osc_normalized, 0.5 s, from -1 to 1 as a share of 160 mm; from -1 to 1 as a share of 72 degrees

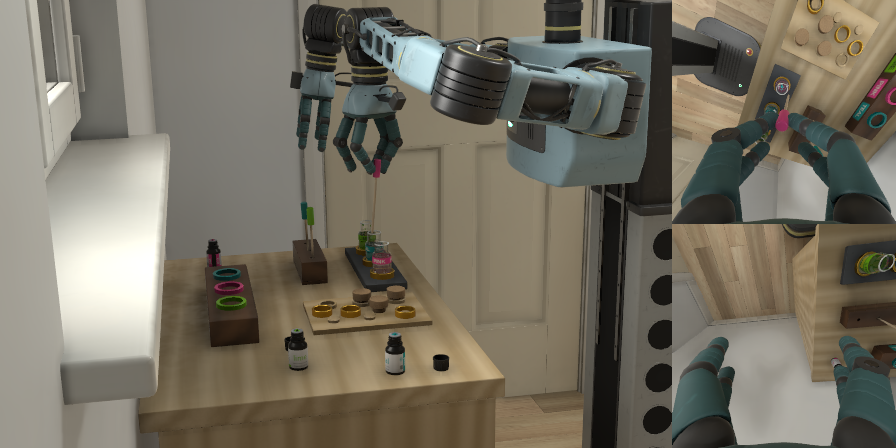R 468 -233 201, 17 -1 -99, 8 100 0, 112, tips 19 -66 131, 19 66 131, -19 66 131, -19 -66 131. L 406 59 205, 2 0 -100, 92 38 1, 6, tips 19 10 130, 19 -12 132, -19 -24 131, -19 24 131. Base. Camera 684 1573 522, -14 -95 -26, -99 15 -3

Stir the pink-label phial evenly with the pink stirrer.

[0.000, 0.000, 0.000, 0.000, 0.000, 0.000, -1.00, 0.000, 0.000, 0.000, 0.000, 0.000, 0.000, 0.000, 0.000, 0.000, 0.000, 0.000, 0.000, -0.004, 0.005, 0.001, -0.001, 0.005, 0.000, 1.00, 0.000, 0.000, 0.000, 0.000, 0.000, 0.000, 0.000, 0.000, 0.000, 0.000, 0.000, 0.000, 0.000, 0.000, 0.000]
